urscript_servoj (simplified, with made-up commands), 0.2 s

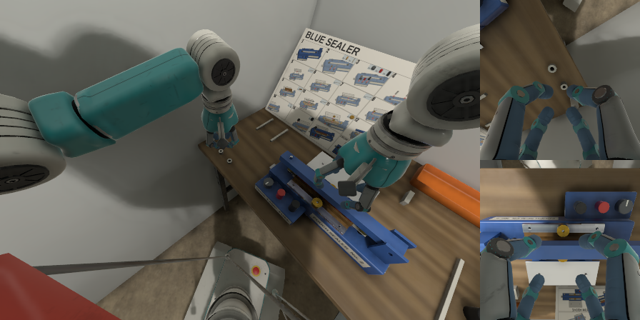R joints 40 29 -64 105 47 -94 59, 344 -115 167, 0 -1 -100, 97 25 0, 61, tips 0 -37 123, 38 0 123, 0 37 123, -37 0 123. L joints 20 14 -33 91 17 -98 21, 410 174 121, 8 6 -99, -96 28 -6, 26, tips 0 20 123, 20 0 123, 0 -20 123, -20 0 123. Torso joints 652. Base. Head 20 55. Camera 144 25 455, 54 20 -82, 34 -94 0
right: servoj([0.6896, 0.5004, -1.1087, 1.8368, 0.8256, -1.6353, 1.0375])
right: rq_move(131)
right: set_thumb([0.000, -0.037, 0.123])
right: set_index([0.038, 0.000, 0.123])
right: set_middle([0.000, 0.037, 0.123])
right: set_ring([-0.037, 0.000, 0.123])
left: servoj([0.3577, 0.2390, -0.5682, 1.5905, 0.3004, -1.7125, 0.3710])
left: rq_move(202)
left: set_thumb([0.000, 0.020, 0.123])
left: set_index([0.020, 0.000, 0.123])
left: set_middle([0.000, -0.020, 0.123])
left: set_ring([-0.020, 0.000, 0.123])
set_torso([0.652])
set_base([0.000, 0.000, 0.0000])
set_head([0.3492, 0.9597])

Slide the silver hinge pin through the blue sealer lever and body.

right: set_middle([0.000, 0.038, 0.123])
left: servoj([0.3540, 0.1903, -0.4181, 1.4899, 0.2255, -1.7069, 0.4202])
left: rq_move(200)
left: set_middle([0.000, -0.021, 0.123])
set_base([0.000, 0.000, -0.0001])
